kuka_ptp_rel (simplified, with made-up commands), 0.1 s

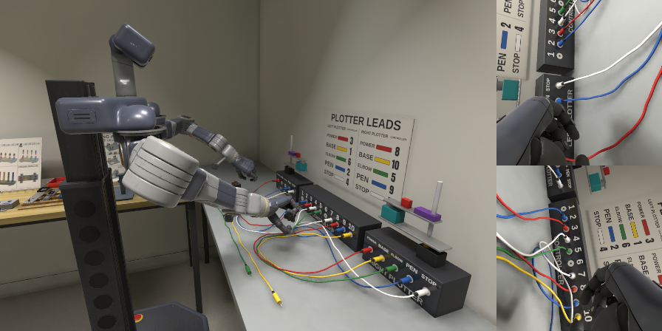R joints 76 93 -126 118 -25 -30 71, 501 -275 90, 63 -27 -73, 64 71 30, 10, tips 17 29 106, 17 65 108, 6 43 74, -10 40 66, -21 39 59. L joints 56 88 -105 116 39 -55 21, 501 198 89, 35 41 -84, -69 72 6, 10, tips 17 -29 107, 17 -65 108, 6 -43 74, -10 -40 66, -22 -39 60. Torso joints 527. Base. Camera 154 -912 486, 29 92 -27, 95 -30 -1

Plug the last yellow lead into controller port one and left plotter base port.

R: PTP_REL {A1 1.96, A2 0.00, A3 -0.69, A4 1.59, A5 1.12, A6 -2.76, A7 -0.10}
R: GRIP(10.1)
L: PTP_REL {A1 1.16, A2 -0.55, A3 0.00, A4 1.74, A5 -0.89, A6 -3.20, A7 2.84}
